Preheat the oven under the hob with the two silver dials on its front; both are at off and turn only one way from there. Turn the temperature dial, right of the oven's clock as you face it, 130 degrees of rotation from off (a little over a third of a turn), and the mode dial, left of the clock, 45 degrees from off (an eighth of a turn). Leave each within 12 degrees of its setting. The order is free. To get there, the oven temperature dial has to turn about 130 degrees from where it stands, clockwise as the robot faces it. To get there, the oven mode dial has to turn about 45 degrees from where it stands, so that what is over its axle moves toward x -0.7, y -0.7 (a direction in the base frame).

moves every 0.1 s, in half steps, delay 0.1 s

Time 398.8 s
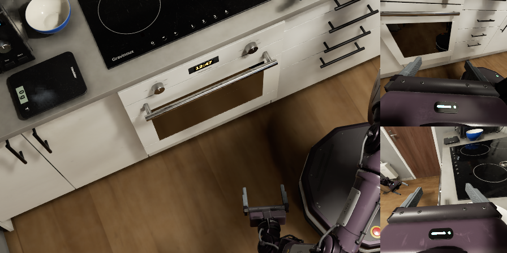C567 R541870518417537457457507590110e643784535 L517950381493533594600502506110e555852308

L507488531505490482460
L508484543508486475460
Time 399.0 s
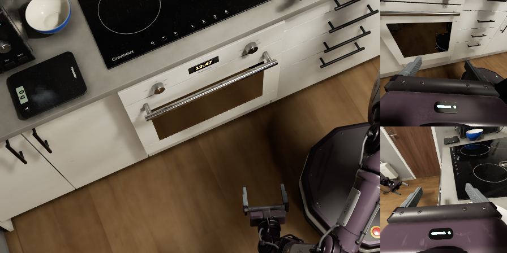C567 R541870518417537457457507590110e643784535 L517949382493532594600500507110e555852308

L511480553508486471500
L510478558508486469460
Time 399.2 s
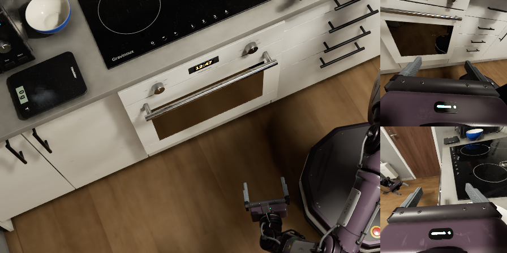C567 R541870518417537457457507590110e643784535 L518948387491531595599490513107e555852308

L507480556508484469472
L507480556510484468500
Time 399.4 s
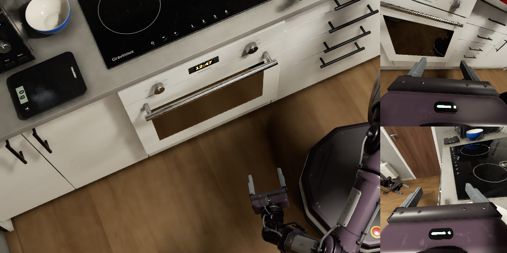C567 R541870518417537457457507590110e643784535 L519945394489529595596478517078e555852308

L507478556512484468500
L508478558512486468500
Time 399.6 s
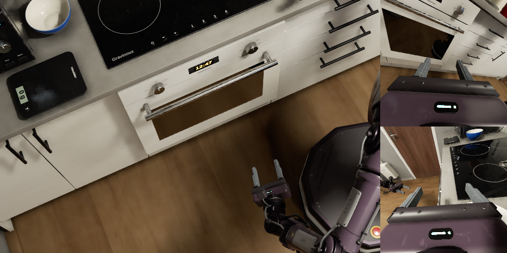C567 R541870518417537457457507590110e643784535 L519943400487527595591465522065e555854308

L508480558512486468500
L507480556510486468500
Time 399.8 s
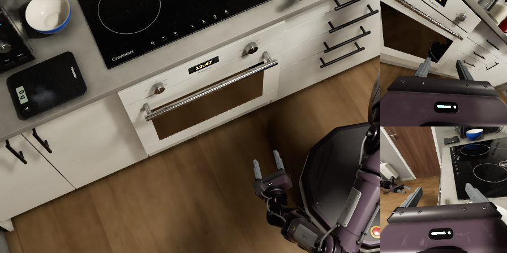C567 R541870518417537457457507590110e643784535 L520941406485524596584453525065e556855309

L505480557512486468500
L505480557512488468500
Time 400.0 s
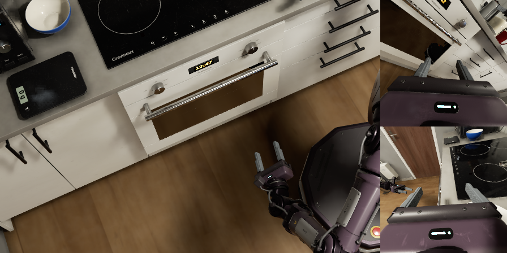C567 R541870518417537457457508590110e643784535 L521939413482523596576442528065e556857310

L505480557512488470500
L505482557512488470500
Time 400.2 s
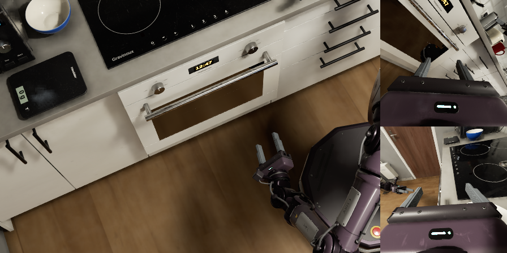C567 R541870518417537457457508590110e643784535 L521937419481520596567431528065e556860311

L505482557514488469500
L503480557514488469500
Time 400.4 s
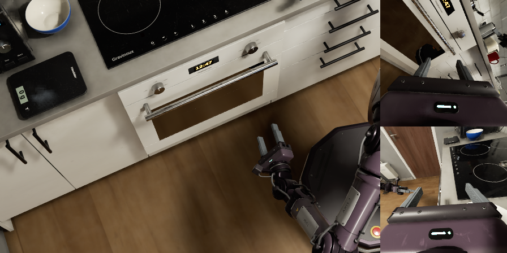C567 R541870518417537457457508590110e643784535 L521935426478518596557422528065e556863313

L503480557514488469500
L501482556514490469500
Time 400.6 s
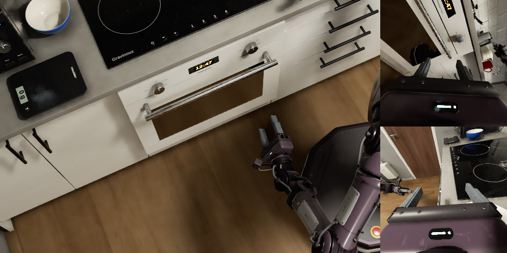C567 R541870518417537457457508590110e643784535 L522933432476516596545415525065e556866315

L501484556514490469500
L501482556514490469500
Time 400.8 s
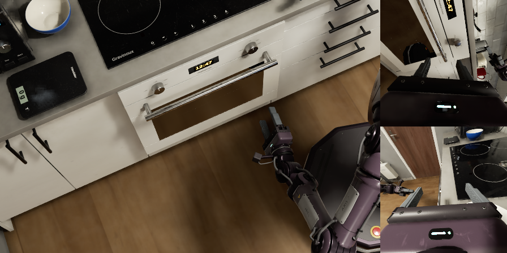C567 R541870518417537457457508590110e643784535 L522931439474513596534408522065e556870317

L501482558516490469500
L499482556516490469500e499536534
